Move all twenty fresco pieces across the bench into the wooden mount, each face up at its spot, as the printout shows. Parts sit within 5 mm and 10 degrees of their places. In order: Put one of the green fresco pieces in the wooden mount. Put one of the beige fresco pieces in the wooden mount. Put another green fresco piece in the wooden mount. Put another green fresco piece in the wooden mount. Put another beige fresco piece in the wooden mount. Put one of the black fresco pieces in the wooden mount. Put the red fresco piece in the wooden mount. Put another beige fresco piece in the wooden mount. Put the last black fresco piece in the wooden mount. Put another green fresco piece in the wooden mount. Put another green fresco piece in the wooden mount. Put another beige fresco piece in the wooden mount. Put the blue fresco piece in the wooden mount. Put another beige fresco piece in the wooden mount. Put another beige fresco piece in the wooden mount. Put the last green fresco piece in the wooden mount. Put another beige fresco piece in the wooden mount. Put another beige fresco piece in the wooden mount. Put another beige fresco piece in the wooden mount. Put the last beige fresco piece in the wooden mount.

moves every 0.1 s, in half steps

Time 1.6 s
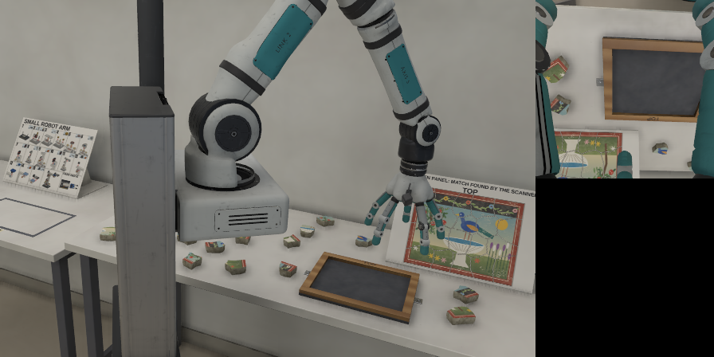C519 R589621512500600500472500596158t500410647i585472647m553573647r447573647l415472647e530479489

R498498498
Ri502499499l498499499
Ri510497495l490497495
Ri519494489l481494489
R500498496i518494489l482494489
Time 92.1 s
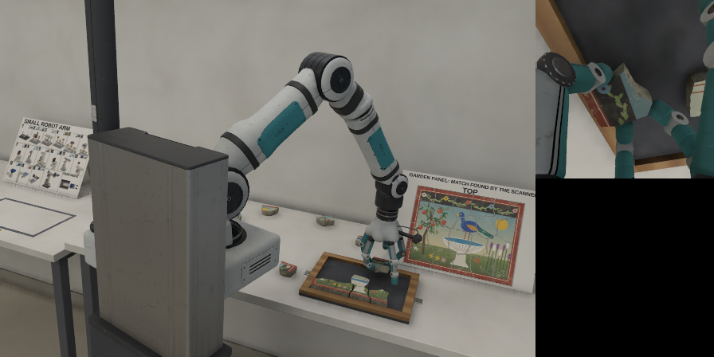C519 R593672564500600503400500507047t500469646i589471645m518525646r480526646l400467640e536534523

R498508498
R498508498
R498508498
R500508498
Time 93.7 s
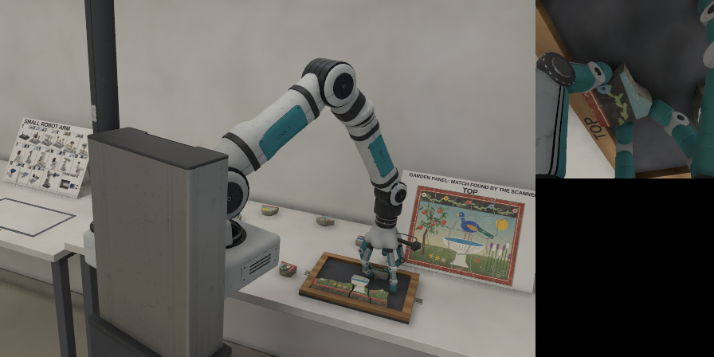C519 R593677564500600503400500508050t500467647i589471645m518526646r479527647l400467640e538537525

R498500498t500499500m501501500r499501500
Rt500499500
Rt500498500m502502500r499502500
Rt500497500r499502500
Rm501501500
Ri511497494m501501500l494498496
Ri513496492
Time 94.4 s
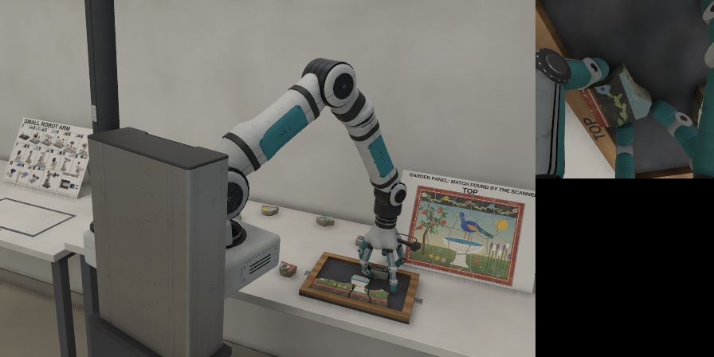C519 R593678564500600503400500508056t500464647i594469643m520528646r478530647l398467639e538537525

Ri513496492m502501501l490497492
Ri512496492
Rl493498494
Ri508498494m500501500l496499496
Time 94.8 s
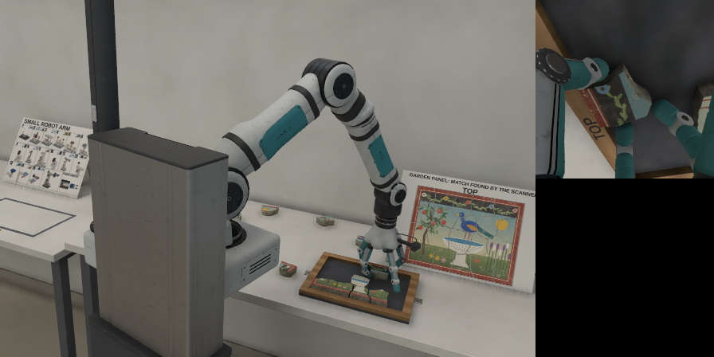C519 R593678564500600503400500508057t500464647i608465633m522529647r478530647l390464632e538537525

Ri505498495r501500500l497499497
R498482498l497499497
R498462498i502499498
R492456499500504502500
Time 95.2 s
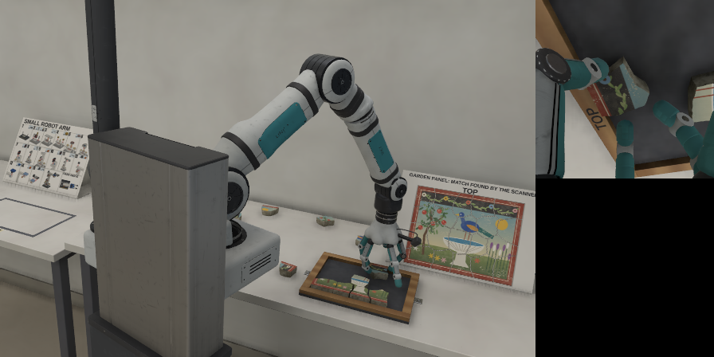C519 R593673564500600503400500508057t500464647i612463629m521530647r479530647l389464631e537535524

R482462499500510502500l497499497
R472470500500520500500
R462476501500532500500
R454482501500546502500
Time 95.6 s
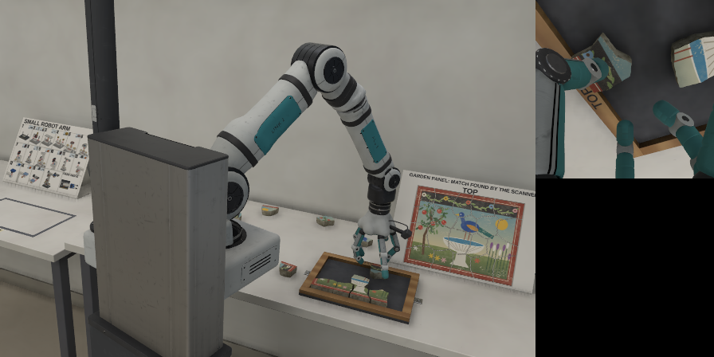C519 R586667564500600503404499527057t500464647i613463629m521530647r479530647l389464630e531529522

R448486500498556502500
R446490498498562502500m500499500
R446492500500564502500
R448496500500566502500
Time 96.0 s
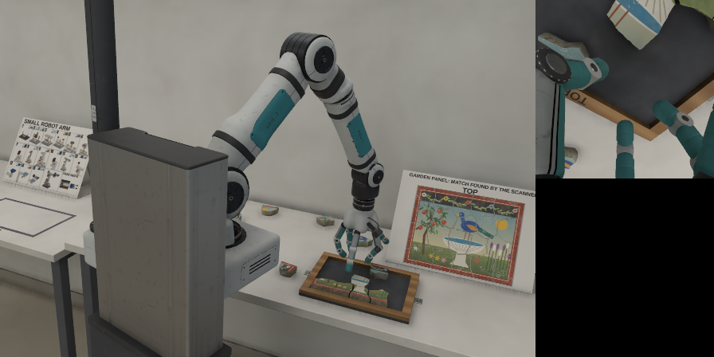C519 R574665564500600502427499568056t500464647i613463629m521529647r479530647l388464630e525524522

R448498500500566502500
R446498500500566502500
R446500500498566502500
R448500500498566502500
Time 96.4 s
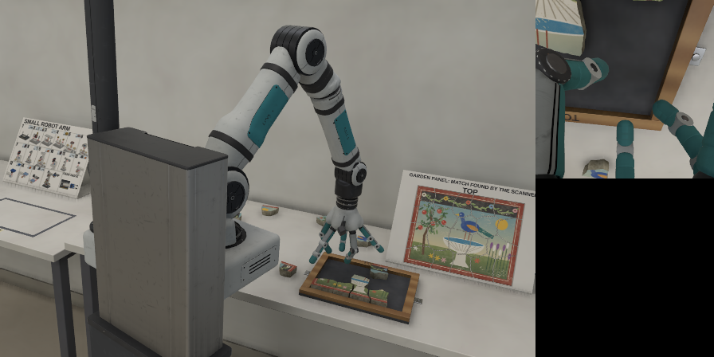C519 R563665565500600501468499595056t500464647i613463629m521529647r479530647l388464630e520521522

R446502500500564502500
R446500500500564500500
R446502500500566500500
R448502500500566502500
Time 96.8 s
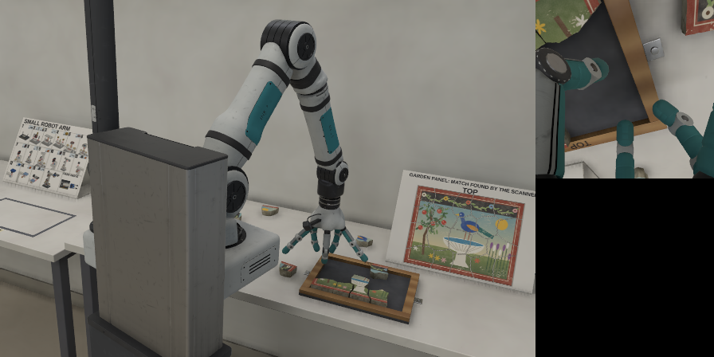C519 R551666565501600501517499598056t500464647i613463629m521529647r479530647l388464630e514518523

R448502500500566502500
R448502500500566502500
R448502500500566500500
R450500498500566500500
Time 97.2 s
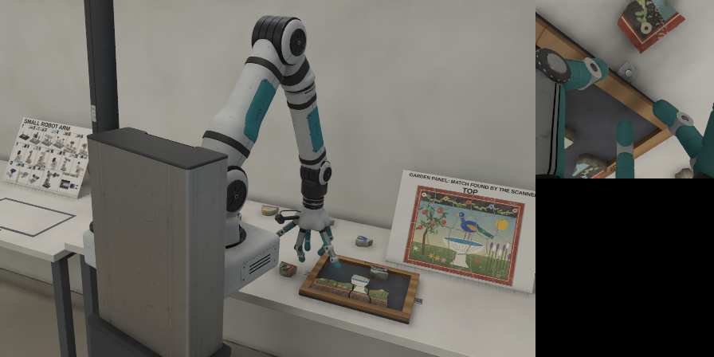C519 R540667565501600500562499578056t500464647i613463629m521529647r479530647l388464630e509516524

R450500498500566502500
R456502499500564502500
R462502499500562500500
R468500498500554500500
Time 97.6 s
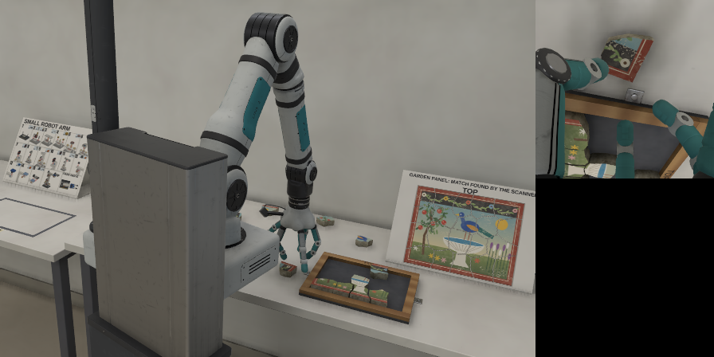C519 R530667565501600500591499541056t500464647i613463629m521529647r479530647l388464630e505515525

R474498498500546502500
R480500498500534502500
R484500497500520500500
R490500499500510500500
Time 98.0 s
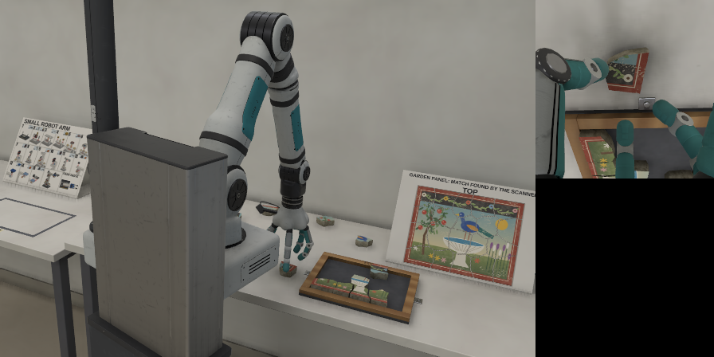C519 R526667566501600499598500520056t500464647i613463629m521529647r479530647l388464630e502514525

R496498498
hold
hold
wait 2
R500512498502502500500
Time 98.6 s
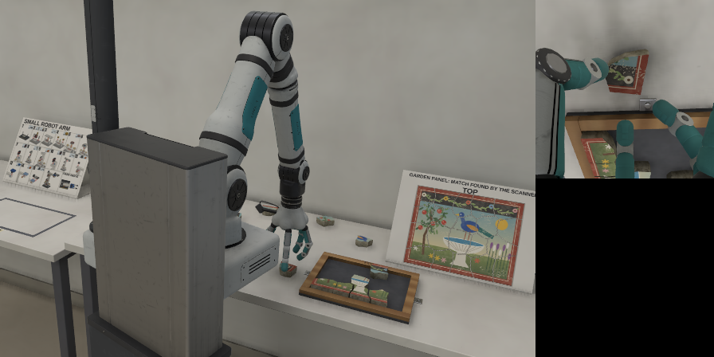C519 R526668566500600500598500519056t500464647i613463629m521529647r479530647l388464630e502514525

R500528498502506500500
R500540498500506500500
R502544498500504500500
R500538496
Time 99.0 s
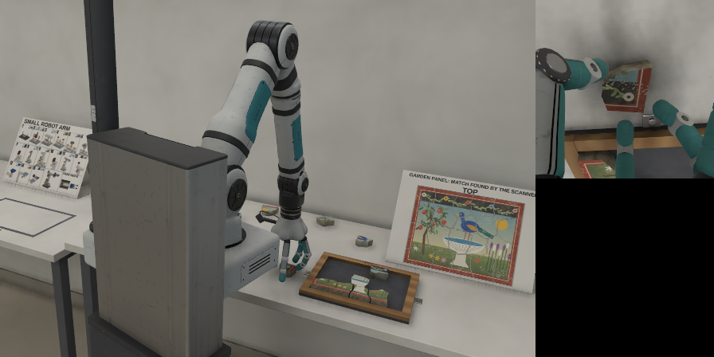C519 R526677566500600499599500515056t500464647i613463629m521529647r479530647l388464630e506519531

R500526496
R500512498
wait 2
Rt500502500m499499500r501498500l499500499
Rt500506500m497496500r503495500
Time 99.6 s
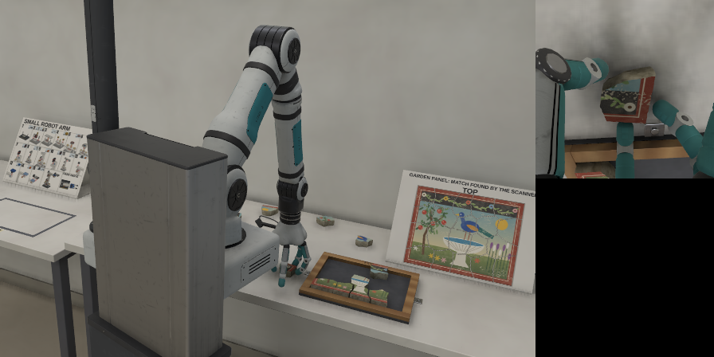C519 R526679566500600500599500515056t500464647i613463629m521529647r479530647l389464631e507522534

hold
Rt500506500m497496500r503495500l498499498
Rt500506500m497496500r503495500
Rt500506500m497496500r503495500
